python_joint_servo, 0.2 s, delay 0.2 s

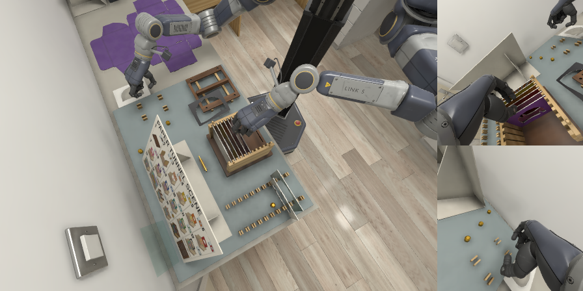R joints 80 46 -51 90 46 -75 -5, 488 -497 127, 11 4 -99, 97 -22 10, 22, tips 16 21 106, 17 73 107, 6 43 74, -10 40 66, -21 39 60. L joints 17 98 -97 102 55 -53 64, 482 -83 201, 13 -10 -99, -79 59 -17, 11, tips 15 -34 124, 24 -60 125, 6 -60 125, -10 -40 64, -21 -39 57. Torso joints 570. Base. Camera 760 -16 813, -29 -16 -94, -47 88 -1
right.servo_j([1.398, 0.802, -0.886, 1.568, 0.810, -1.304, -0.086])
right.gripper.move(0.022)
right.move_thumb(0.016, 0.021, 0.106)
right.move_index(0.017, 0.073, 0.107)
right.move_middle(0.006, 0.043, 0.074)
right.move_ring(-0.010, 0.040, 0.066)
right.move_little(-0.021, 0.039, 0.060)
left.servo_j([0.296, 1.714, -1.699, 1.774, 0.961, -0.925, 1.116])
left.gripper.move(0.011)
left.move_thumb(0.015, -0.034, 0.124)
left.move_index(0.024, -0.060, 0.125)
left.move_middle(0.006, -0.060, 0.125)
left.move_ring(-0.010, -0.040, 0.064)
left.move_little(-0.021, -0.039, 0.057)
torso.move(0.570)
base.move(0.000, 0.000, 0.000)

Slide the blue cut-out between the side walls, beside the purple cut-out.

right.servo_j([1.290, 0.911, -0.829, 1.132, 0.772, -1.105, -0.074])
right.gripper.move(0.023)
right.move_middle(0.006, 0.044, 0.074)
right.move_ring(-0.010, 0.040, 0.065)
left.move_ring(-0.010, -0.040, 0.065)
left.move_little(-0.021, -0.039, 0.059)
